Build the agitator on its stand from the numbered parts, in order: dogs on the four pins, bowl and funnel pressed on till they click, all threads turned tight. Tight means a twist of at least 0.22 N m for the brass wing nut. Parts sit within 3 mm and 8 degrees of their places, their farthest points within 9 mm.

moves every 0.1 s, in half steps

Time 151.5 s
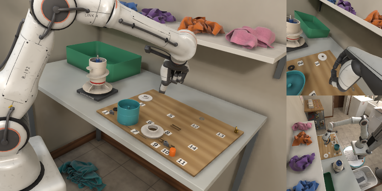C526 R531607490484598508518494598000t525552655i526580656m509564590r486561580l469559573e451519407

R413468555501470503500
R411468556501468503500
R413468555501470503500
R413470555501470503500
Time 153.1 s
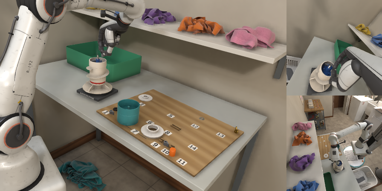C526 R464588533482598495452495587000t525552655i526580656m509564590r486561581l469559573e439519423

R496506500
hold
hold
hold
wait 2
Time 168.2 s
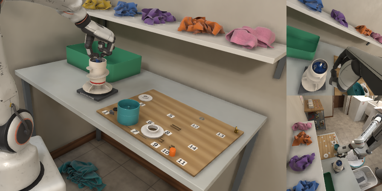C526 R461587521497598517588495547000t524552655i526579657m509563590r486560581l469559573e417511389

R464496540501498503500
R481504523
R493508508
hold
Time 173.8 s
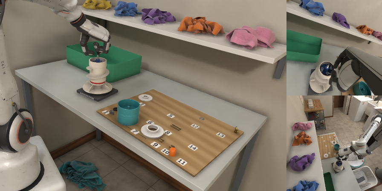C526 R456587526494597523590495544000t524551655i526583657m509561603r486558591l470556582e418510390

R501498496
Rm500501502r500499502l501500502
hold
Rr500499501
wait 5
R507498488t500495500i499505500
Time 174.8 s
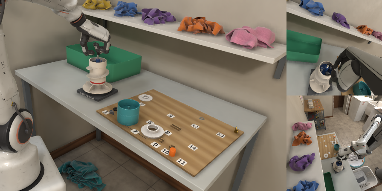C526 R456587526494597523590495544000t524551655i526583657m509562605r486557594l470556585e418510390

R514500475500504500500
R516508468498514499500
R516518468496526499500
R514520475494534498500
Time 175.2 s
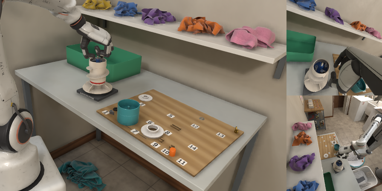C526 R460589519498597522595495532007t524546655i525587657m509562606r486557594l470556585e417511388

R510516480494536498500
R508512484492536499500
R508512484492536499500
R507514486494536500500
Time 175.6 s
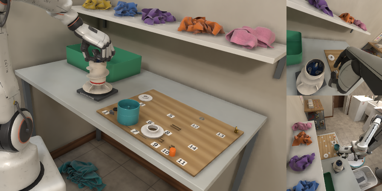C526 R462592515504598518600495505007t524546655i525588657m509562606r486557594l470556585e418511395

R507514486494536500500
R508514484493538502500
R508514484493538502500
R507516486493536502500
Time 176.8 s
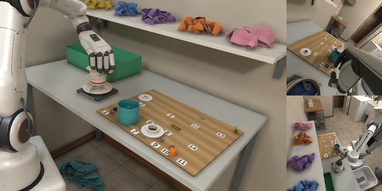C526 R468602505506600500571496430007t524546655i525588657m509562606r486557594l470556585e422517423

R512514485496536505500
R510512485496536505500
R511514483496536505500
R511514483496536505500
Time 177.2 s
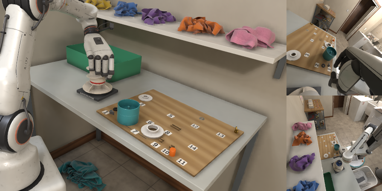C526 R470605502503600497549496413007t524546655i525588657m509562606r486557594l470556585e426520430

R511514483498536506500
R511514483498536506500
R511512483498534506500
R511512483500534506500
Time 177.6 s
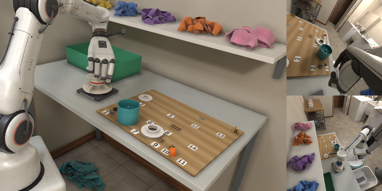C526 R472608498498600495524496403007t524546655i525588657m509562606r486557594l470556585e431523435

R511514481500536506500
R511514481500536506500
R511514483500536506500
R511514483500534506500
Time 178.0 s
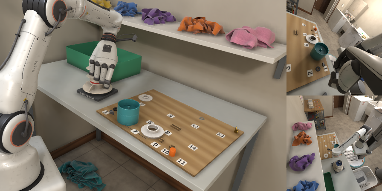C526 R474612495492600497497496400007t524546655i525588657m509562606r486557594l470556585e436525437

R511514481502536507500
R510514480502536507500
R509514482502534507500
R509514482502536505500
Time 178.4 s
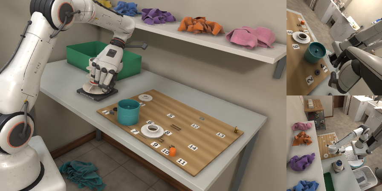C526 R476615492487599500470496405007t524546655i525588657m509562606r486557594l470556585e441527436

R510514480502536505500
R510514480504534506500
R509514482504534506500
R509514482505536504500
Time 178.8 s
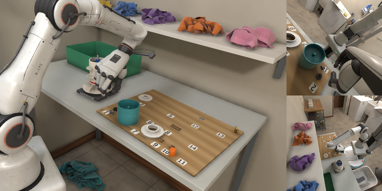C526 R478619489484599506445497416007t524546655i525588657m509562606r486557594l470556585e446526433

R507516481505536504500
R508522478505536504500
R511528476505532504500
R510534478503520503500
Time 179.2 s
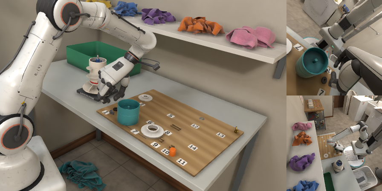C526 R480625485484598513426497433007t524546655i525588657m509562606r486557594l470556585e449525429

R509536482502508501500
R504528489
R500514496
R499504497500500500500
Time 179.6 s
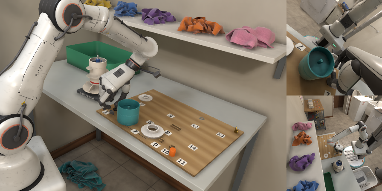C526 R481630483484598514425497434007t524546655i525588657m509562606r486557594l470556585e450526428

R499500497
hold
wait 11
R490490503
R481480512
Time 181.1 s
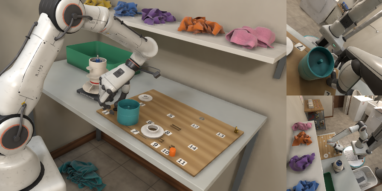C526 R480630483484598513425497434007t524546655i525588657m509562606r486557594l470556585e450526429

R467472524
R456468533
R449468539
R447470538
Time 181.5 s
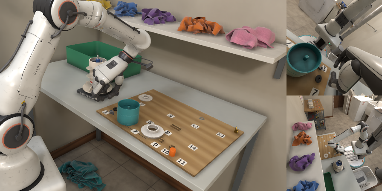C526 R471624491485598513425497434007t524546655i525588657m509562606r486557594l470556585e446524429

R456476531
R470484523
R482492513
R490498505
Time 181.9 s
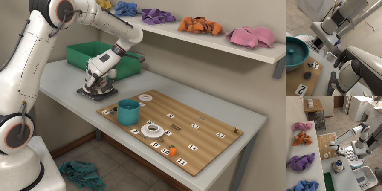C526 R464620496485598513425497434007t524546655i525588657m509562606r486557594l470556585e443524431

hold
R499500497502500501500
hold
hold
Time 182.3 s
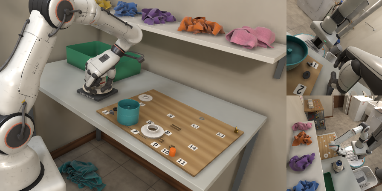C526 R464621497484598514425497434007t524546655i525588657m509562606r486557594l470556585e443524431

hold
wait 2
R508500495
R518506492
R529522490500502500500
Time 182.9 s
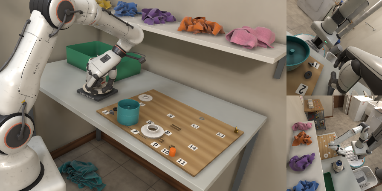C526 R466621496484598514425497434007t524546655i525588657m509562606r486557594l470556585e444524431

R532534489
R523536489502502501500
R511528493
R504518495
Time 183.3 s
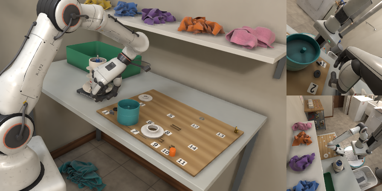C526 R471628495484598514424497435007t524546655i525588657m509562606r486557594l470556585e448527433

R501510496501500498500
hold
R499500497
hold
hold
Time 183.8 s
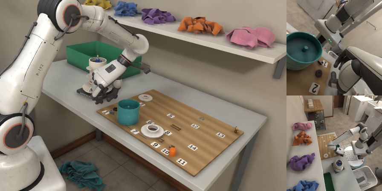C526 R471631494485598514424498435007t524546655i525588657m509562606r486557594l470556585e448527433

hold
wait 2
R505498491
R511498481
R520500469
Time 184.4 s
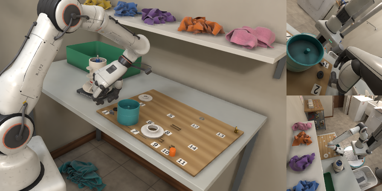C526 R473631492485598515424498435007t524546655i525588657m509562606r486557594l470556585e448527432

R527500461
R528500459498500499500
R527502461
R520510469
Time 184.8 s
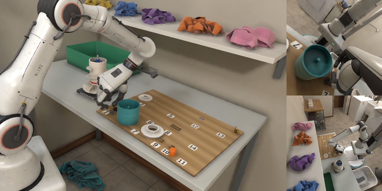C526 R479631484485598514424498435007t524546655i525588657m509562606r486557594l470556585e449525429

R515516478
R506516489
R501510496
R499504497
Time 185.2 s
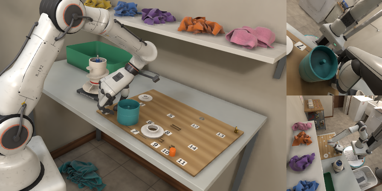C526 R480635482485598514424497435007t524546655i525588657m509562606r486557594l470556585e451526429

R499500497
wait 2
Rt500507500i500495500
hold
Rt500506500i501495500
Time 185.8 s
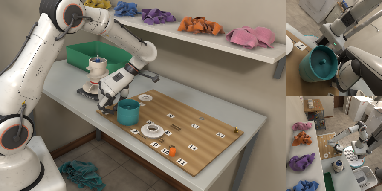C526 R480635482485598514424497435000t524551655i525584657m509562605r486557594l470556585e451526429

Rt500503500i501494500
hold
Rt500498499i500499499
Rt500501498i500498498m500500499r500500499l500500499
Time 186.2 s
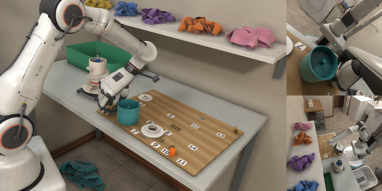C526 R480634482485598514424497435000t524552655i526581657m509562605r486557594l470556585e451526429

Rt501503497i501497497m500499495r500500496l500500496
Rt501504498i501496498l501500496
Rm500500495r500500496l501501496
Rt500502500i500498500m500500495r500500496l501501496
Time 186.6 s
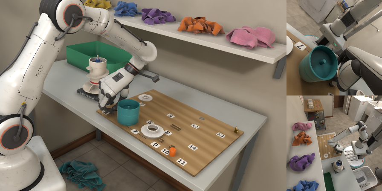C526 R480635482485598514424497435000t525555653i527577654m509561600r486557589l470556580e451526429

Rr500501496
Rt500501500m500500496r500501496l500501497
R499498497t500502499i500499500m500500496r500501496l500501497
R499494497m500500496r500501496l500501497
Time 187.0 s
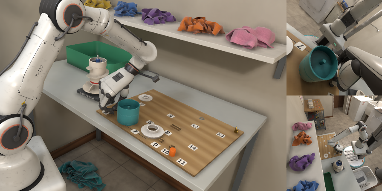C526 R480634482485598514424497435000t525555653i527576655m509561594r486558584l470558576e451526429

R499486497t500502500i500499500m500501497l500501497
R498476499i500499500m500502498r499502498
R496462500500496500500t500500502i500501502m499500513r499499512l501497511
R495458502500494500500t500503502i500498502
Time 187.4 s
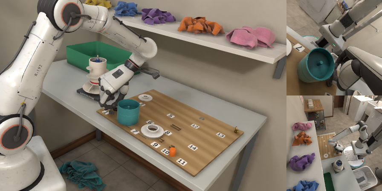C526 R480630482485598514425497434000t525556654i527576656m509562595r486558584l470557576e449525427

R495474502t500499501i500501501
R498494499t500503499i500497499m500501501r500500501l500501500
Rt500505497i500495497m500500496r500500496l501500496
Rm500500495l501500496
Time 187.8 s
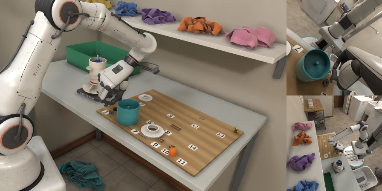C526 R479626483485598513425497433000t524558654i526575656m509561603r486557592l470556583e449524427

R500498500497500497500t501503498l501500498
R500496504489504489500t501498499i500502499m500500501r500500501l500500501
R498496510478506483500t500491500i499509500m500500503r500500503l500500502
R496504509473506481500t500488501i499513501l500500503
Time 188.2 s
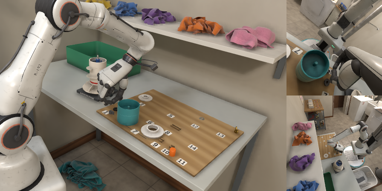C526 R480626484492600505424497436000t525555654i526578655m509561602r486557591l470556582e448525430

R495512507472506479500i499510501m499500503r500500503
R495516507472508479500m500500503l500500502
R495516507473508481500t500499500i499501500
R497514503478506485500
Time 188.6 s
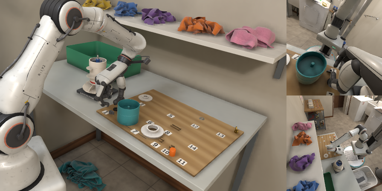C526 R480629484506598483420495441008t524545655i525588657m509561605r486557594l469556585e448530438

R497510501485504488500
R499504497
R499500497
hold
